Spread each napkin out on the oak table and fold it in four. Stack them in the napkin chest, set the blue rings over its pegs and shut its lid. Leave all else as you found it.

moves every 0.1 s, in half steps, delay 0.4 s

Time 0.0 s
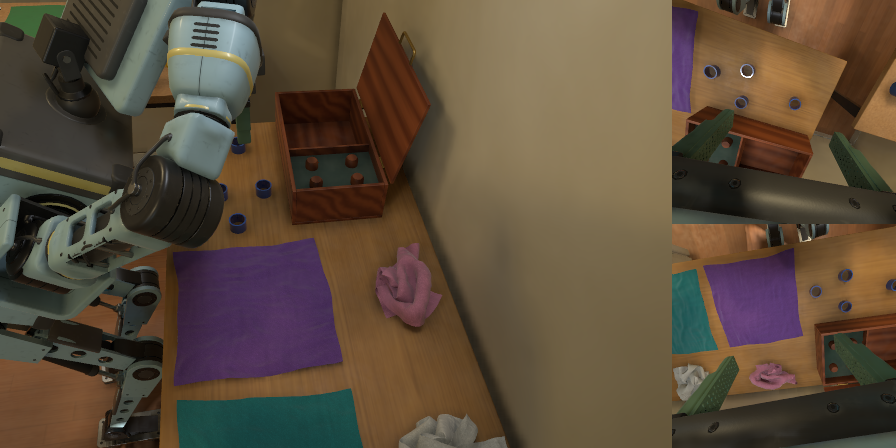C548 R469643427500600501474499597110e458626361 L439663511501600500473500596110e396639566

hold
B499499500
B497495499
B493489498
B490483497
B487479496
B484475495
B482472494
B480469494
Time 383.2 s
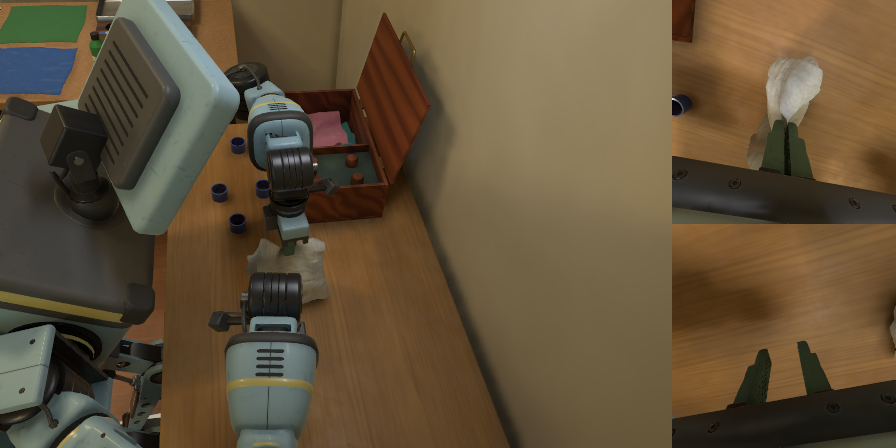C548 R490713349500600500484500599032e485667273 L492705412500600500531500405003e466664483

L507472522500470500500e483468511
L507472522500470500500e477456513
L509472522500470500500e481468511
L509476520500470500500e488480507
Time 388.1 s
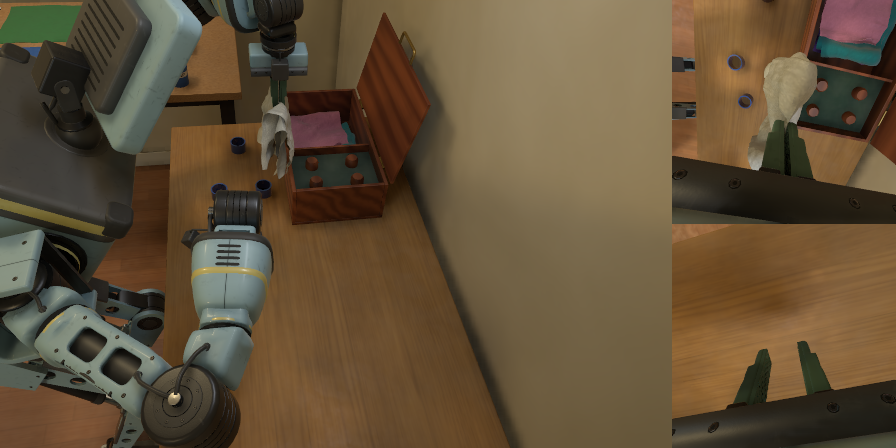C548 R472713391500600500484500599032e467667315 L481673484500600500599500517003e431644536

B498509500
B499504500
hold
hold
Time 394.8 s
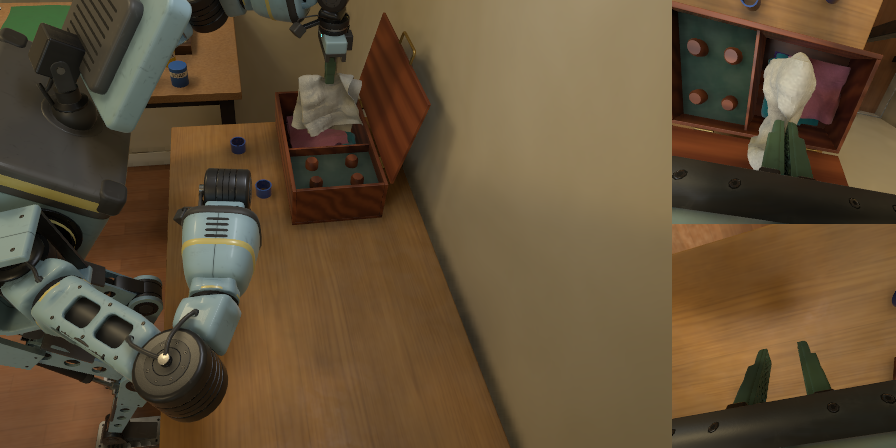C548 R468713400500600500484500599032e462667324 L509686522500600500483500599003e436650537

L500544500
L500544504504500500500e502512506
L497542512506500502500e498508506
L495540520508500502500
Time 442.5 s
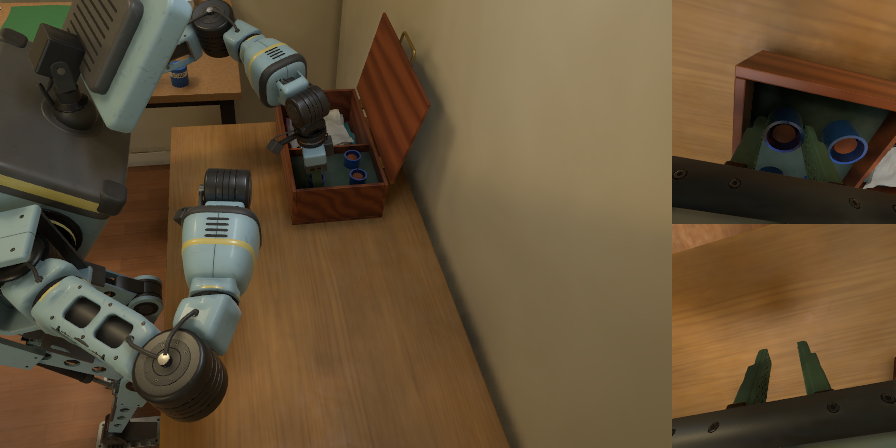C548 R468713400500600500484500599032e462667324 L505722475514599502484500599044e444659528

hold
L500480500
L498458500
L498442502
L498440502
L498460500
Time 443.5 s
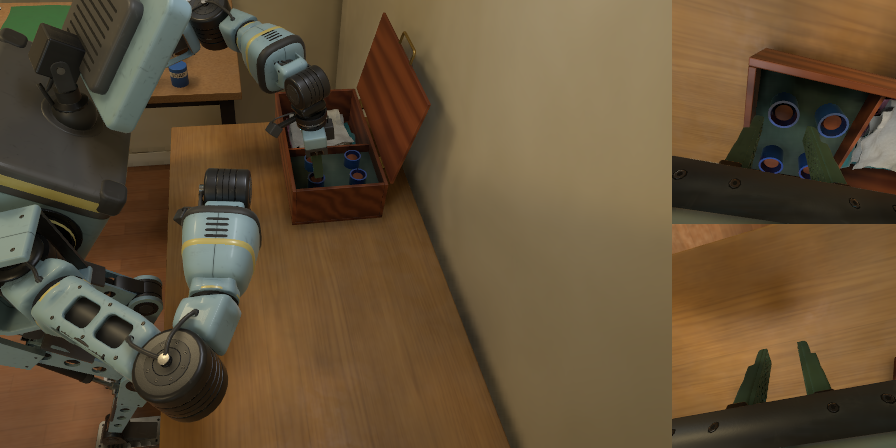C548 R468713400500600500484500599032e462667324 L504709475514599502484500599047e442653528

L504470506502514496480e492478500
L507442512506526492500e484468505
L509432518506528490500e484472509
L511436523506530490500
L515438527506530490500
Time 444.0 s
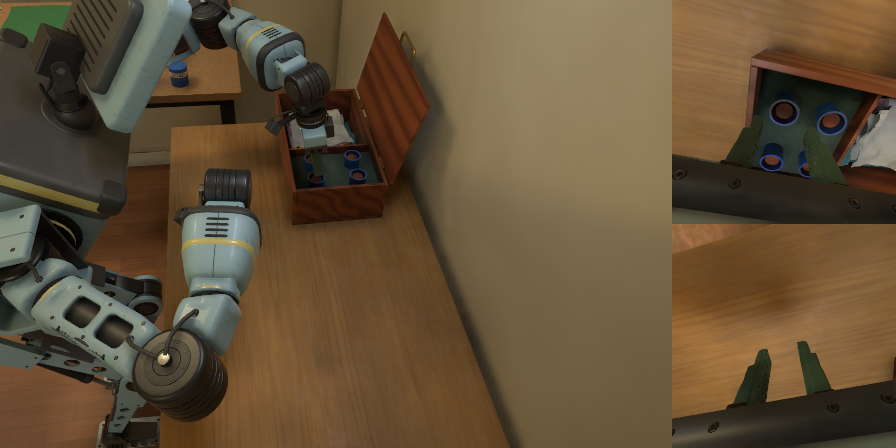C548 R468713400500600500484500599032e462667324 L505707476515599502488499599042e442652528

L517440529506530490500
L517444531506530490500
L519448531506528490500
L519454529508526490500
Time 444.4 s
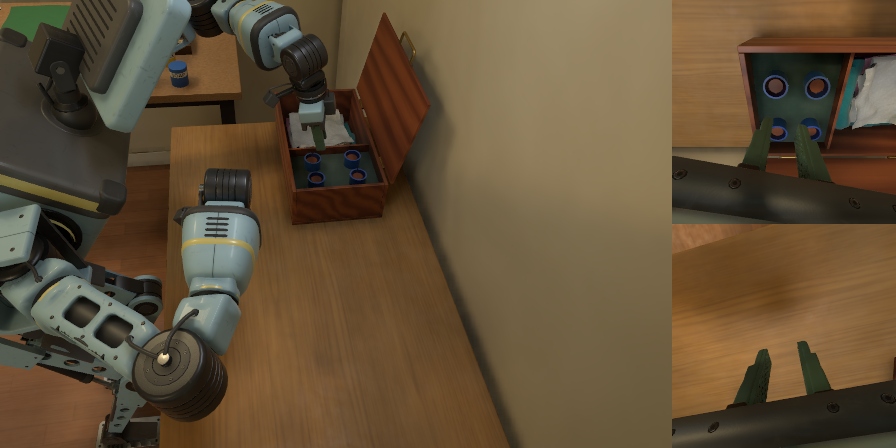C548 R468713400500600500484500599032e462667324 L508690481524597503513494599027e438646530

L519458527513526489500e488480501
L519460527517524489500
L521458529519522489500
L523458529521524487500
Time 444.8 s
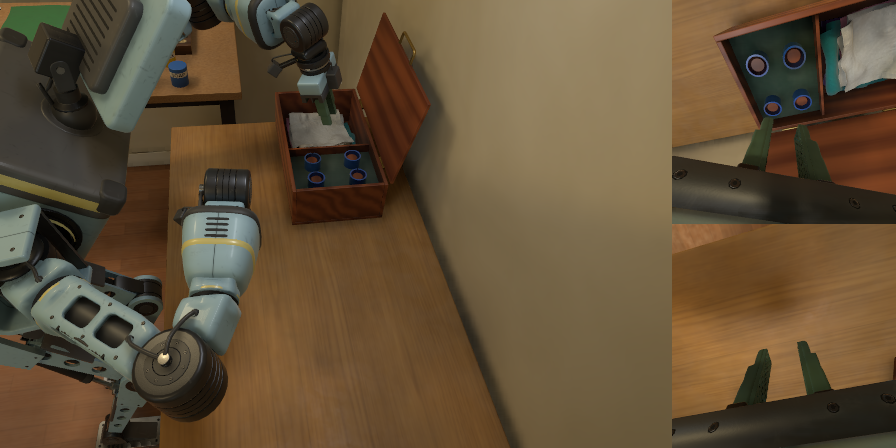C548 R468713400500600500484500599032e462667324 L511680487531595502531488594027e436644533

L523462527521524487500
L525462529519522489500
L525460529519522489500
L527462527519522489500
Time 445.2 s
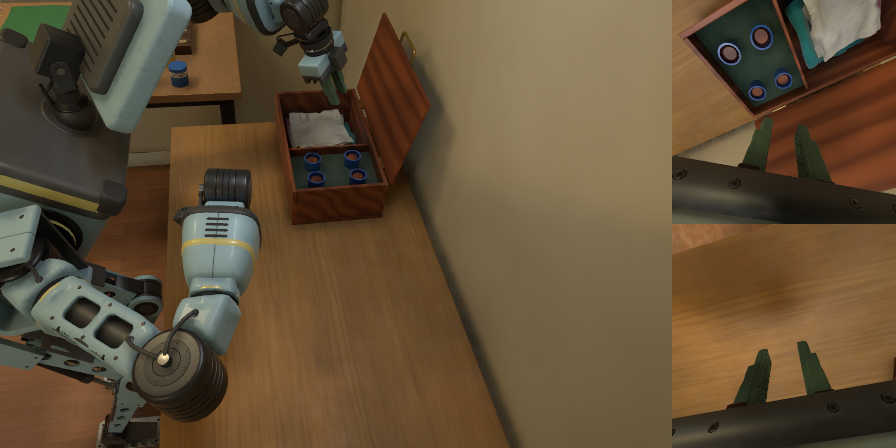C548 R468713400500600500484500599032e462667324 L516671494540591509546471584027e434640533

L527464527519522487500e500502504
L529466529519522487500e500506506
L529470531519522489500
L529470529521522489500
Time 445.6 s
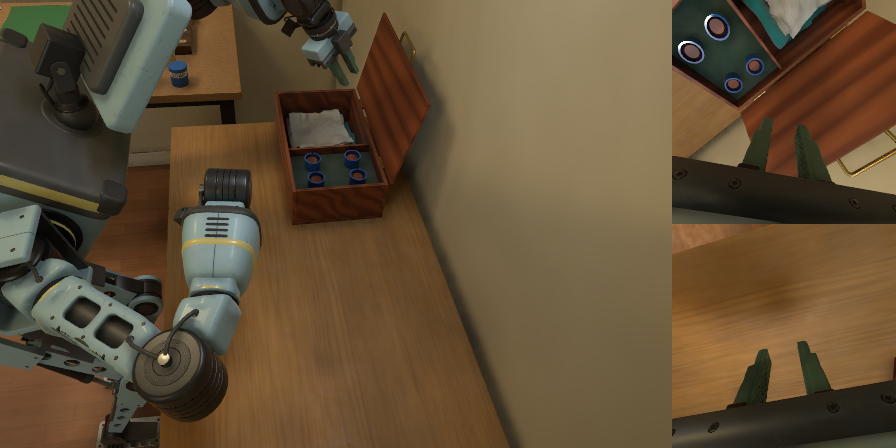C548 R468713400500600500484500599032e462667324 L521662500550586514556456570027e432638532

L531468529521522487500
L533472530519522487500
L533476530519522489500
L535478530519522489500
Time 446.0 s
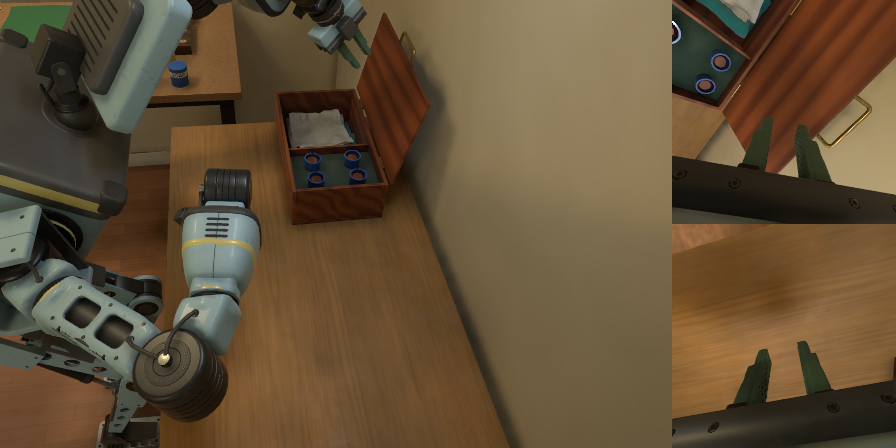C548 R468713400500600500484500599032e462667324 L527655506560578517562441552027e432639533

L535478528519522489500
L531482525517522489500
L529486521515520489500
L525490519512514491500
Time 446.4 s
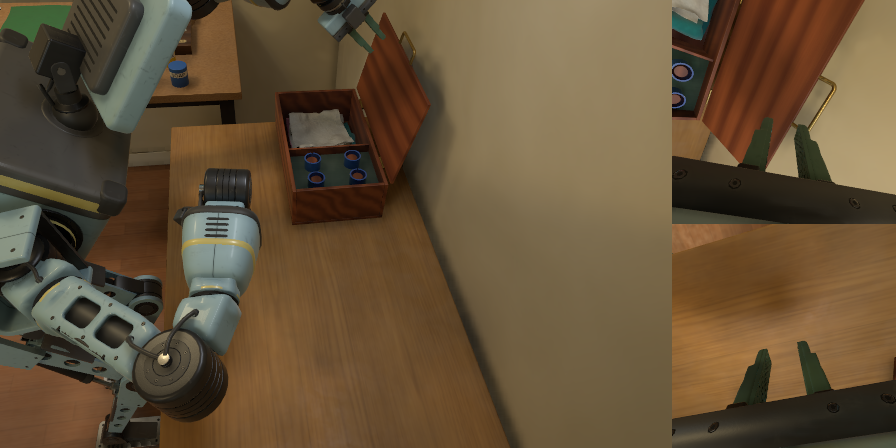C548 R468713400500600500484500599032e462667324 L536649514570569516564428529027e432640534

L517494515510510494500
L510496506
hold
hold
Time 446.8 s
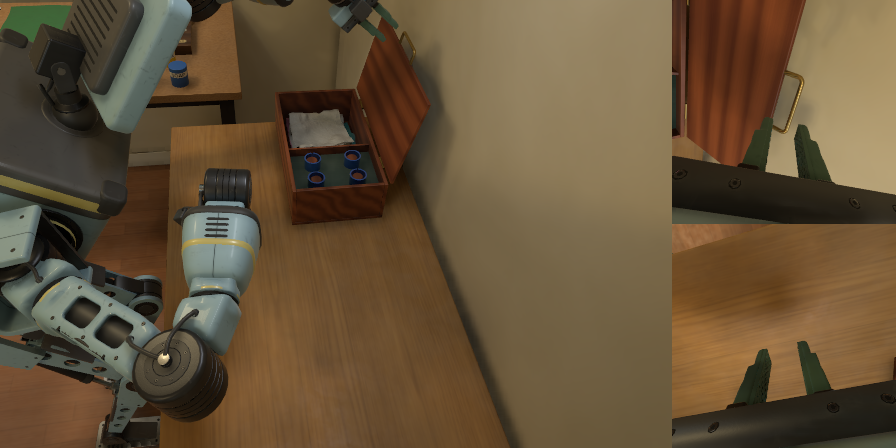C548 R468713400500600500484500599032e462667324 L542646519577562514561422512027e433642535

hold
L506506500500500500494
L514512503
L522518503
L528522505
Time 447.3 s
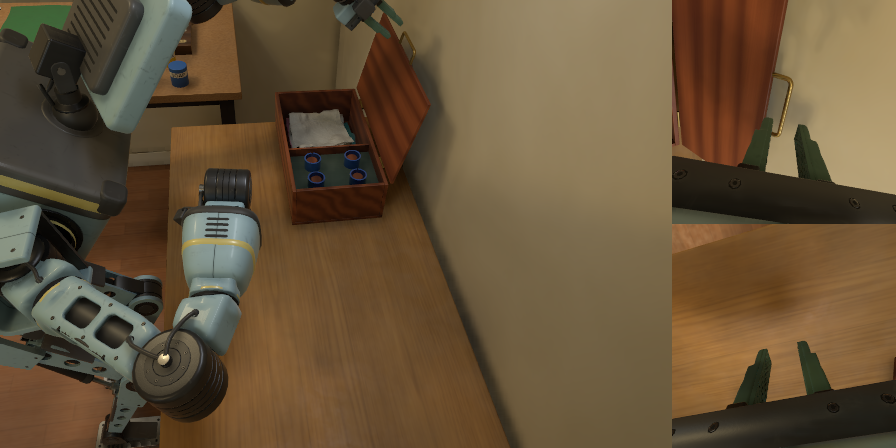C548 R468713400500600500484500599032e462667324 L543646519578562513561421510027e433642535

L530524505e515508483
L530522505
L530522505
L528524503
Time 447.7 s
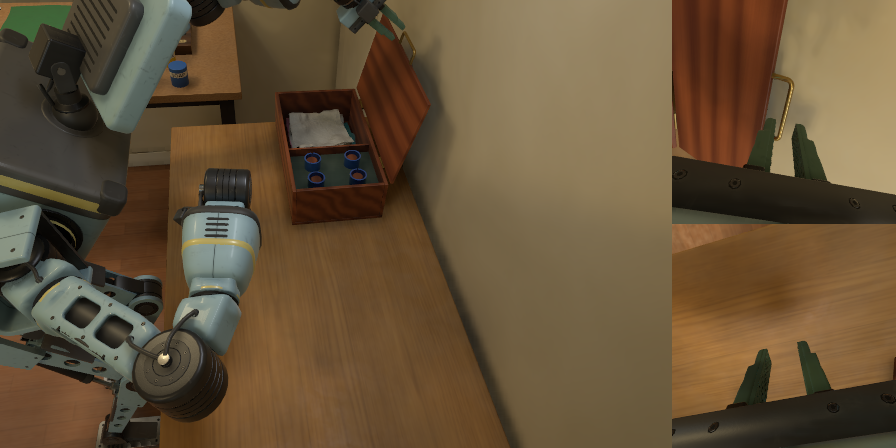C548 R468713400500600500484500599032e462667324 L546649520577562513561421510021e436644532

L522516503
L514512503
L506504502
L502502500
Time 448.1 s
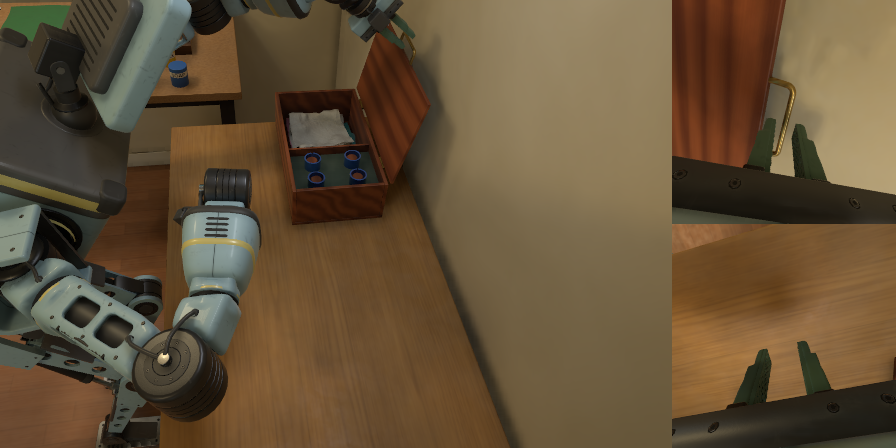C548 R468713400500600500484500599032e462667324 L554654521577562513561421510021e440647527

hold
hold
L500500500500500500493
hold
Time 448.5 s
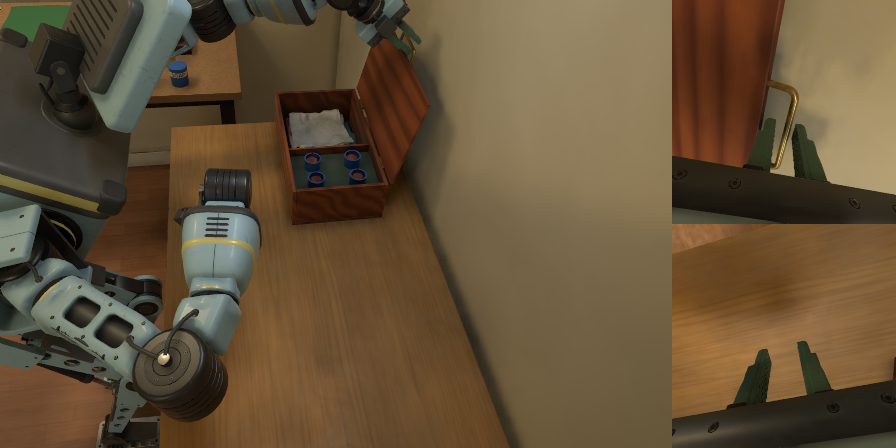C548 R468713400500600500484500599032e462667324 L556656521577562513561421510021e442648526

L500500502500500500493
L500500502500500500495
hold
L500500500500500500497
hold
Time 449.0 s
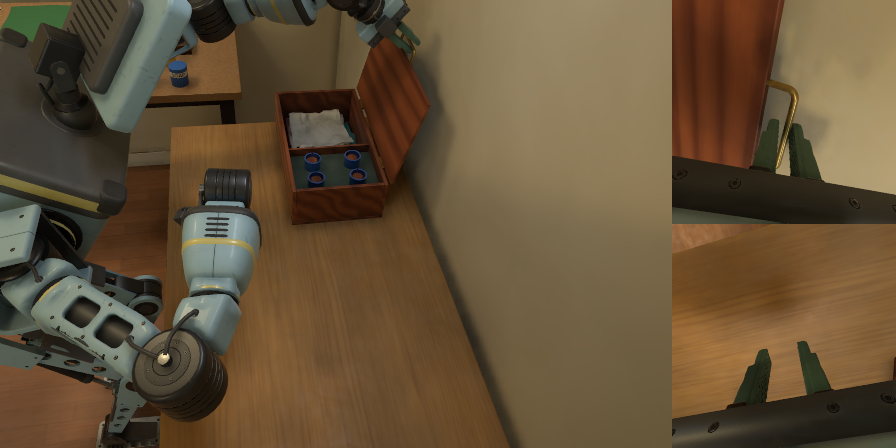C548 R468713400500600500484500599032e462667324 L556656521578562513561421510008e442648526

hold
hold
hold
L490498498
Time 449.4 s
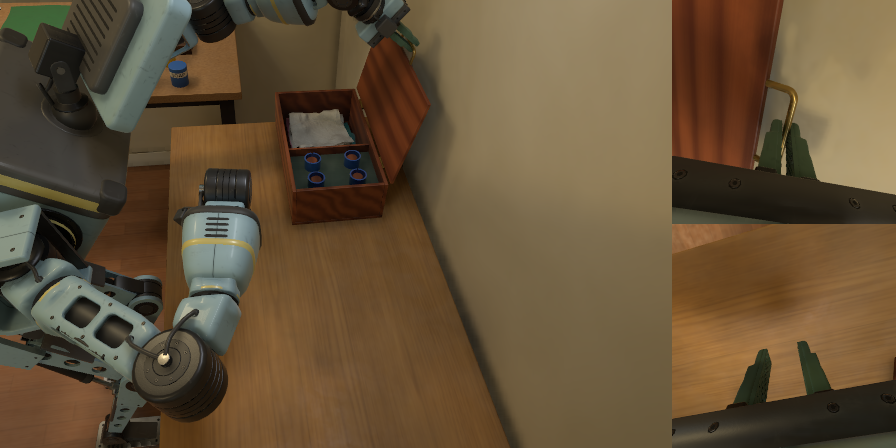C548 R468713400500600500484500599032e462667324 L556656521578562513561421510007e442648526

L480496495500500502500
L468496495498500504500
L460496492498500504500
L456498492500500504500
L456500494500500506500
L458502494498500506500e475486527
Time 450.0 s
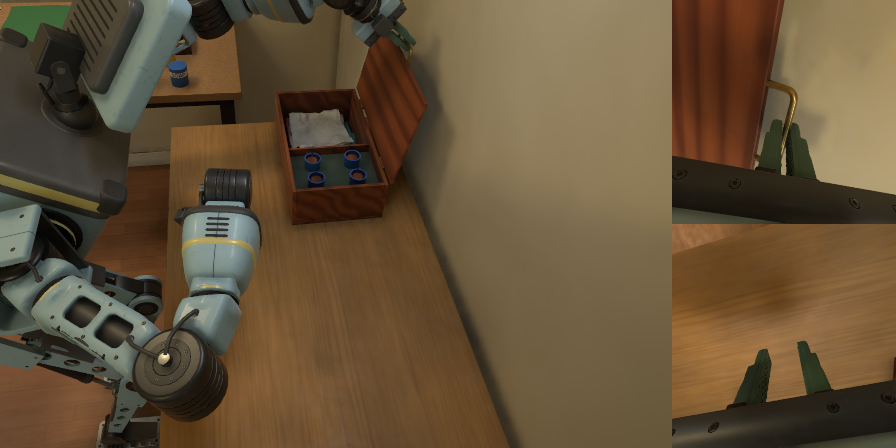C548 R468713400500600500484500599032e462667324 L550655520577563513562422511007e439647530

L460502494498500506500
L466502494
L478502497500500504500
L490502500
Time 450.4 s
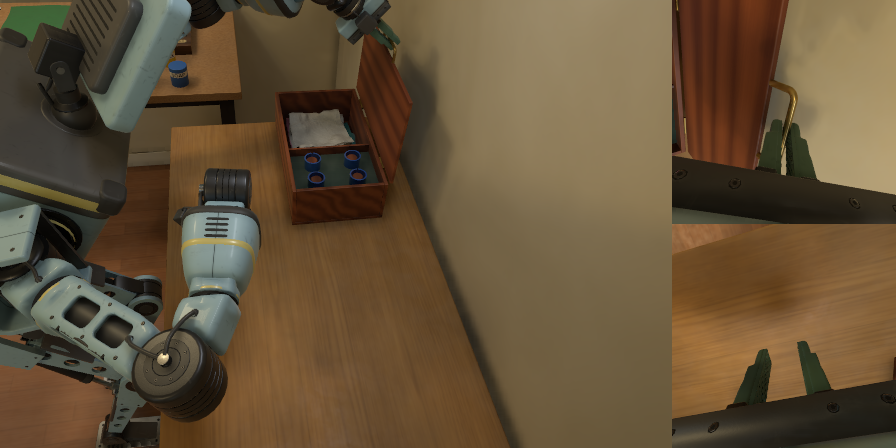C548 R468713400500600500484500599032e462667324 L541654519575565513564424511007e433645537

hold
hold
L488502499
L474504497500500502500
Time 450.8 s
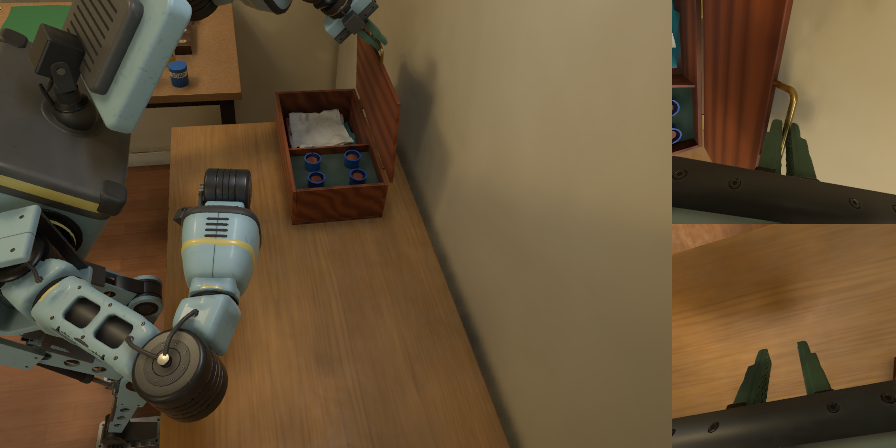C548 R468713400500600500484500599032e462667324 L537655518573567512566426511007e430644540

L464506496500500504500
L458508496500500506500
L454510494500500506500
L452512494498500506500
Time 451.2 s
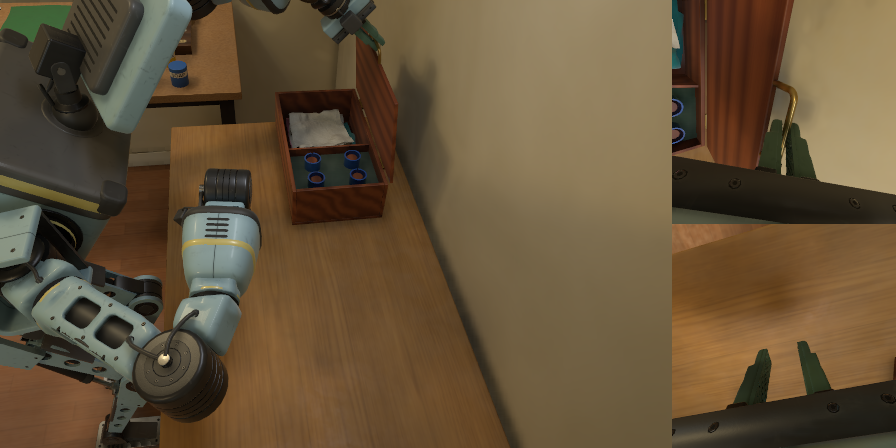C548 R468713400500600500484500599032e462667324 L534655517573567512566426511007e429644542

L450516494498500506500e481512527
L450518496500500506500e483514525
L452520496500500506500
L452520496500500508500
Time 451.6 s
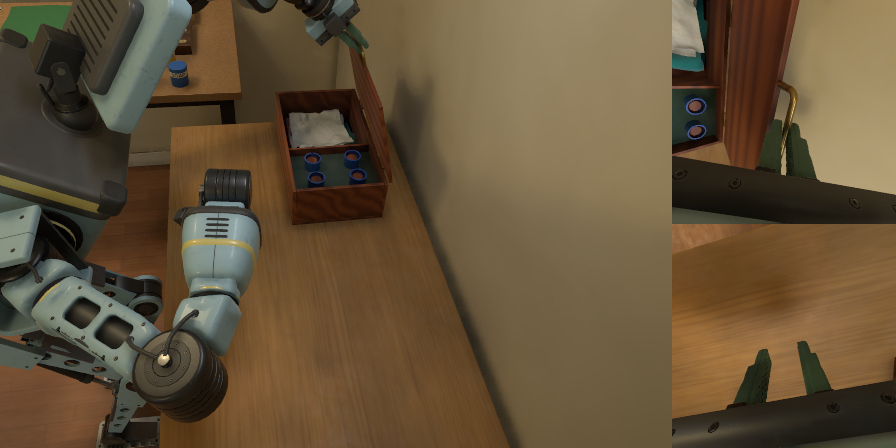C548 R468713400500600500484500599032e462667324 L524657515571570512569429512007e424644548

L454522496500500508500
L454524496500500506500
L454528496500500506500e489524522
L456528498500500506500
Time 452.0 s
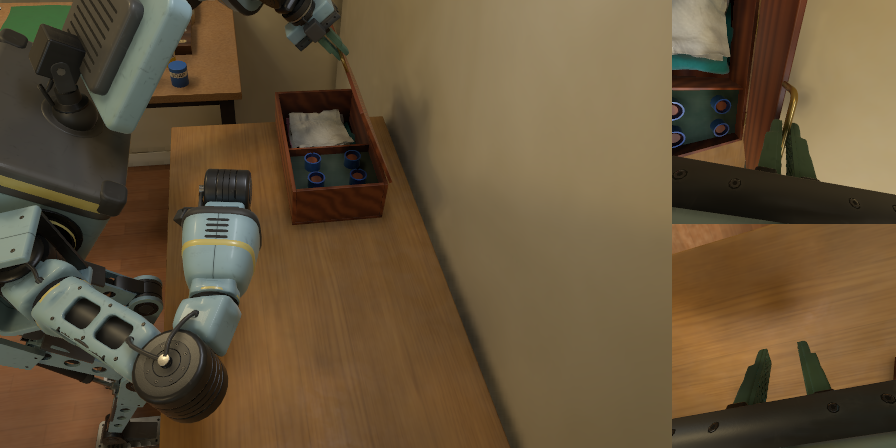C548 R468713400500600500484500599032e462667324 L513661514567573511572432512007e420646553

L458530498500500506500
L460532498502500506500
L460534498502500506500
L462536498500500508500
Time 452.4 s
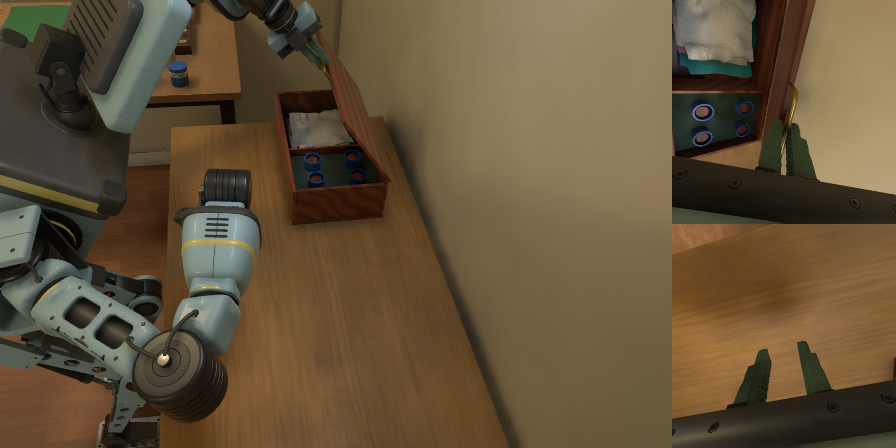C548 R468713400500600500484500599032e462667324 L504667512565576510574435513007e417650558

L464538498
L466538500502500506500
L468540501502500508500
L470542501
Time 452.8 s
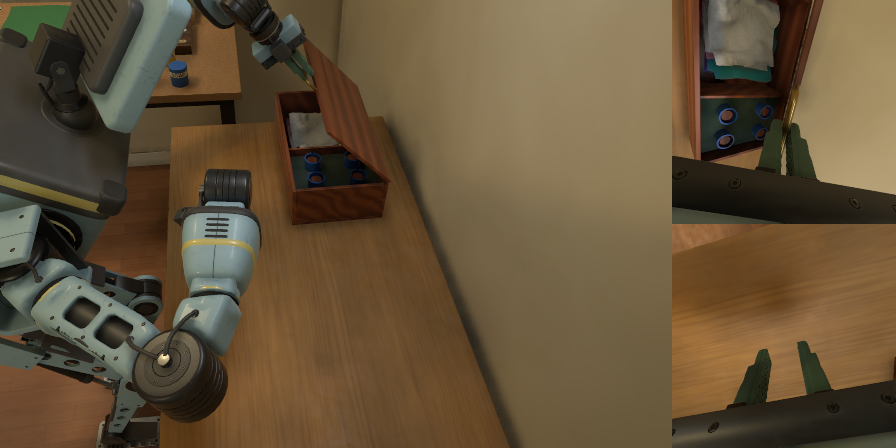C548 R468713400500600500484500599032e462667324 L495675510561578510577438514007e413653561

L470544501500502506500
L472544501500502508500e488510509
L474546501502500508500
L476546501502500506500
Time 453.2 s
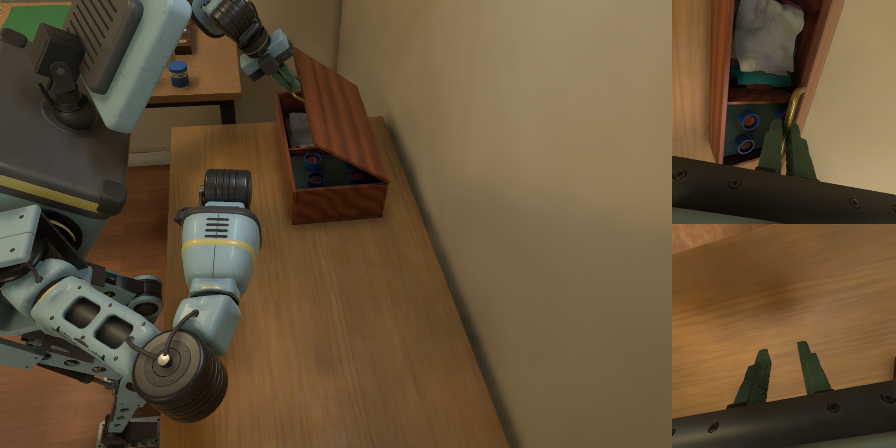C548 R468713400500600500484500599032e462667324 L487685509558581509580441514007e411657564

L480548501502502506500
L482548503502502506500
L484548503502500506500
L486548503502500506500
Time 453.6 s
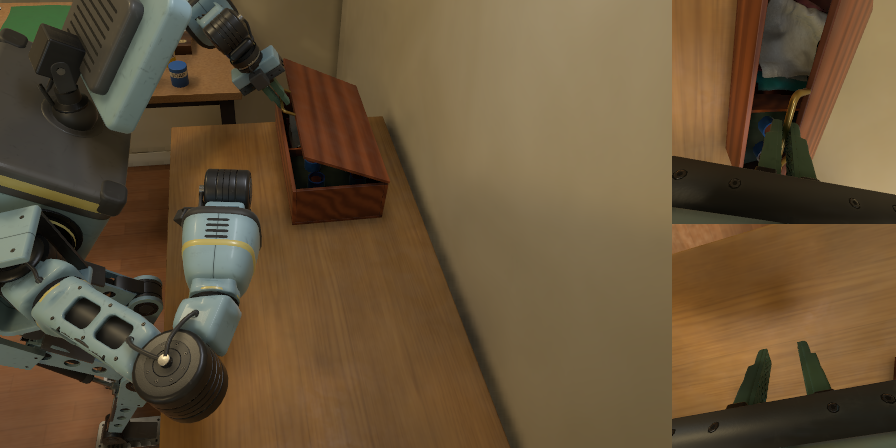C548 R468713400500600500484500599032e462667324 L483694508555583509582445515007e409660566

L488546503502502506500
L490542504e498508502
L494532504502502504500
L496524504
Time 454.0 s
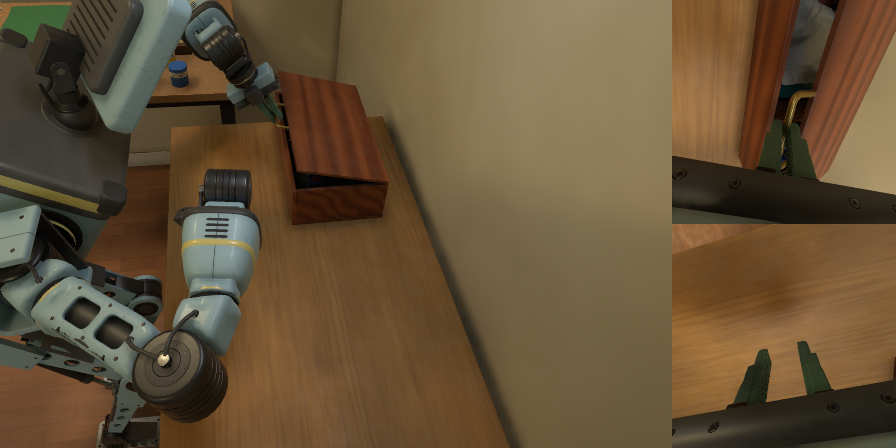C548 R468713400500600500484500599032e462667324 L479706508551586508584449516007e408664567

L498514504
hold
hold
hold
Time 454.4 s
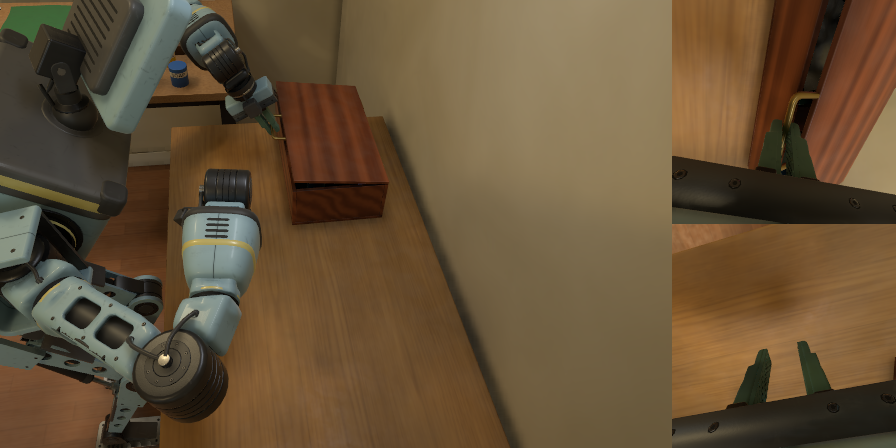C548 R468713400500600500484500599032e462667324 L478713507549587507585450515007e408667568

L498506504502500502500
L498514504
L498516504502502504500
L498514504
L498516504
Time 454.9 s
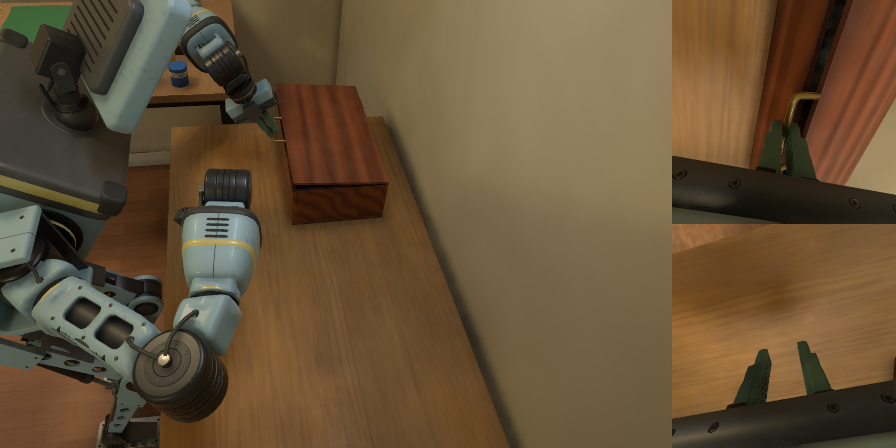C548 R468713400500600500484500599032e462667324 L478714507549587507586451516007e408667568

L498516504
L500510504
hold
hold
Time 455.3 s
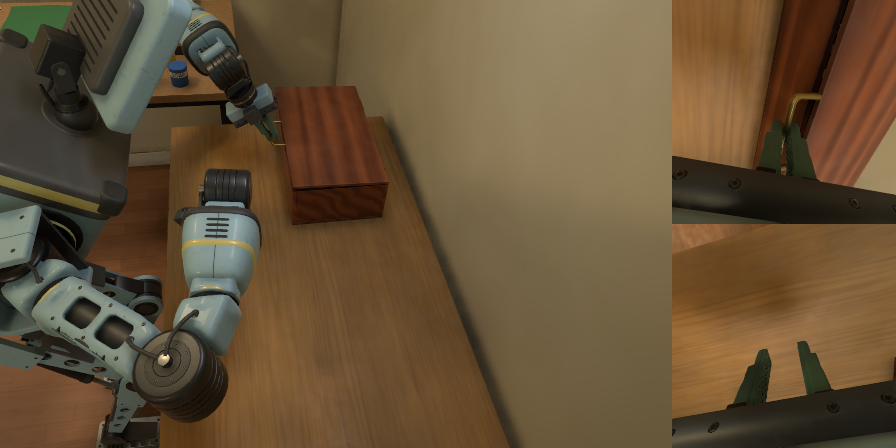C548 R468713400500600500484500599032e462667324 L477718507548588507586452516007e409669568

L500500504502502502512
hold
L500500502
L500500500502500500500
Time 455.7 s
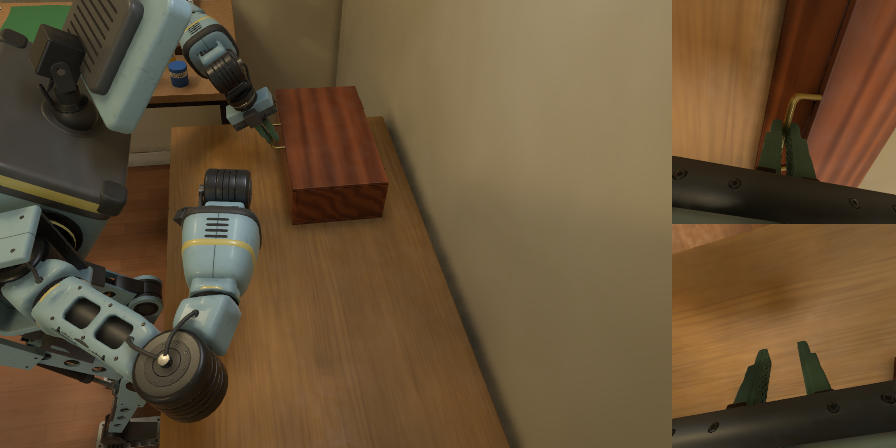C548 R468713400500600500484500599032e462667324 L477718507548588507586452516007e409669568

hold
hold
L498494500
L492482498
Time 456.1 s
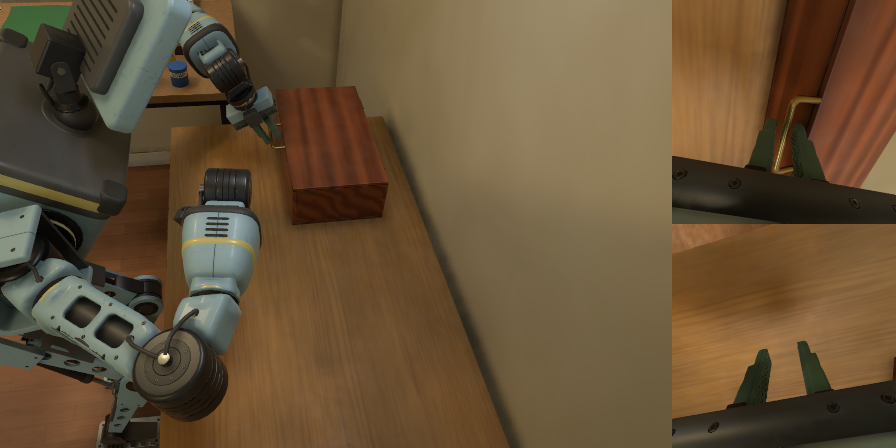C548 R468713400500600500484500599032e462667324 L477718508547588508587453515019e409669568

L482468497500500502500
L474458497500500506500
L478464497498500508500
L490484498
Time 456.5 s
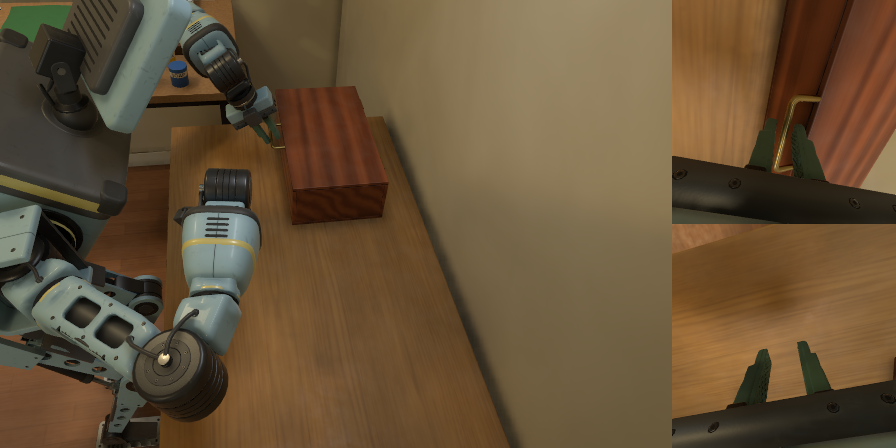C548 R468713400500600500484500599032e462667324 L476716508547588508587453515019e409668568

hold
hold
hold
L486480497500500506540
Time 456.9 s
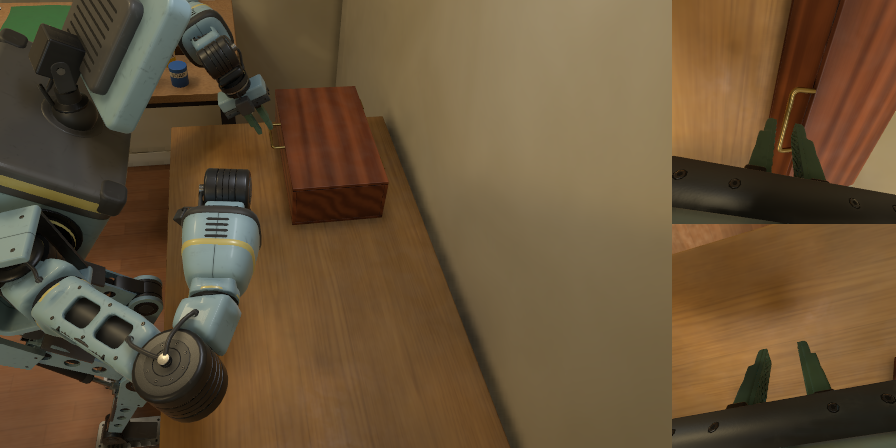C548 R468713400500600500484500599032e462667324 L472710507543590507589456515019e407666568

L470460495499500514540
L462454496497500520540e494470496
L460458498495500522535
L460462506495500526500
L457464512497500528500
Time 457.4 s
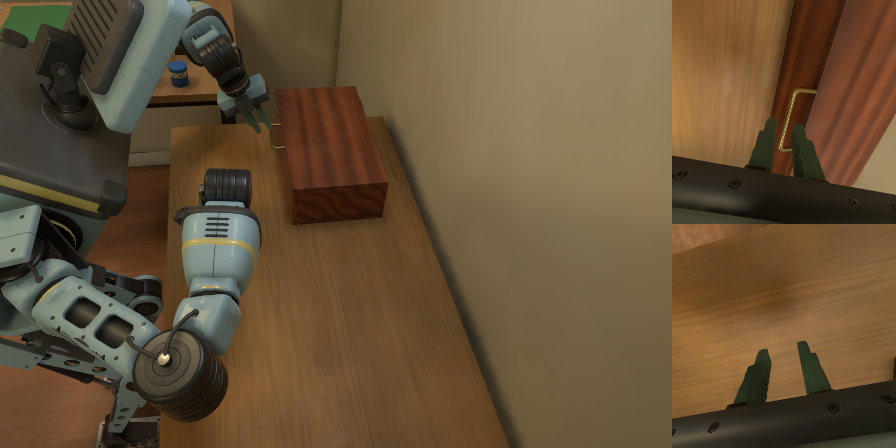C548 R468713400500600500484500599032e462667324 L470707507540591507590459515028e407663568

L463472512497500522500
L476482509497500514500
L488492505498500508500
hold
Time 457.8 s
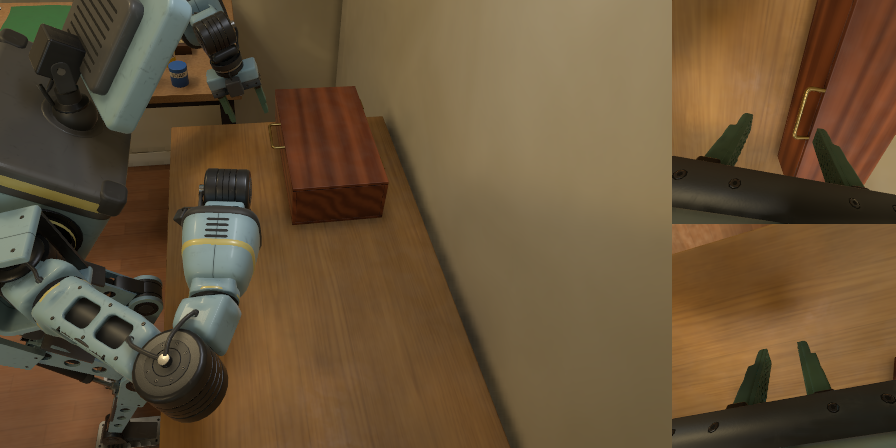C548 R468713400500600500484500599032e462667324 L461698508523597504596477516071e405659567

hold
hold
hold
hold
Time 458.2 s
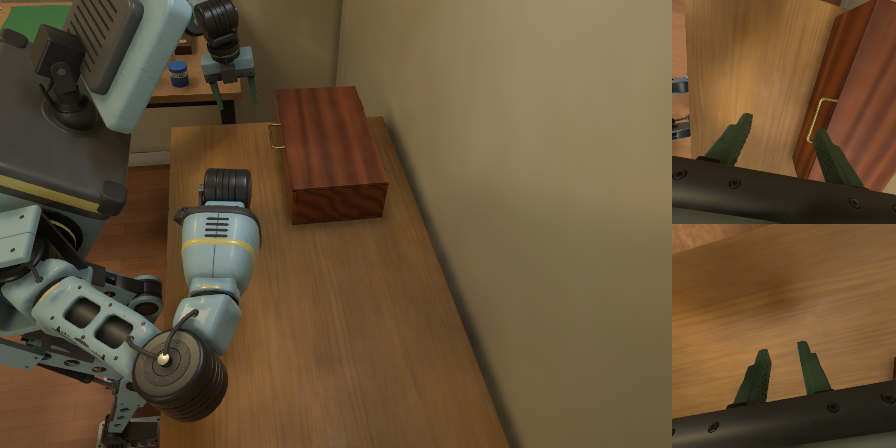C548 R468713400500600500484500599032e462667324 L456694509514599502598486517071e404658568

hold
hold
hold
hold
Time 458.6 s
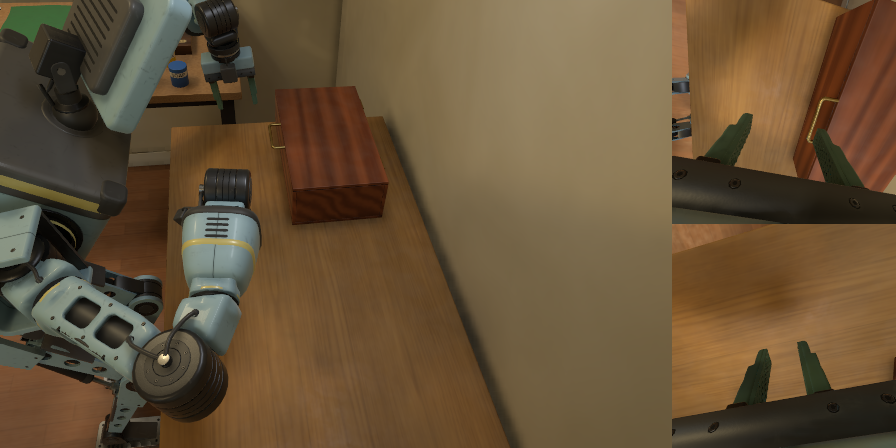C548 R468713400500600500484500599032e462667324 L456694509514599502598486517071e404658568

hold
hold
hold
hold
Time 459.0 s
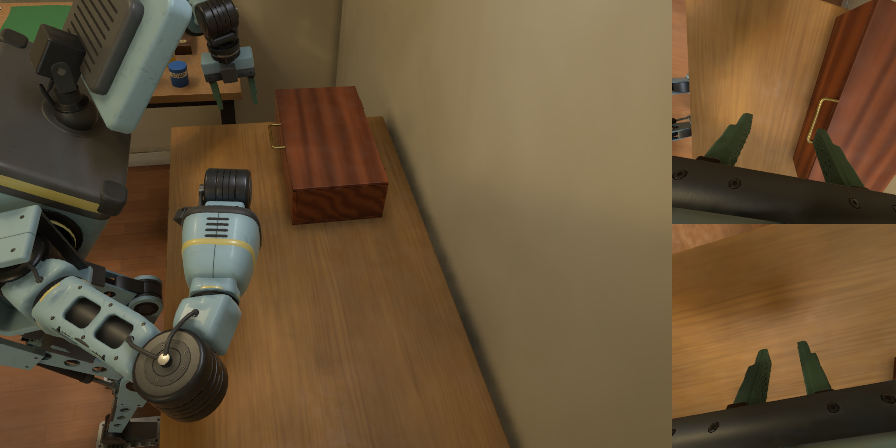C548 R468713400500600500484500599032e462667324 L456694509514599502598486517071e404658568

done
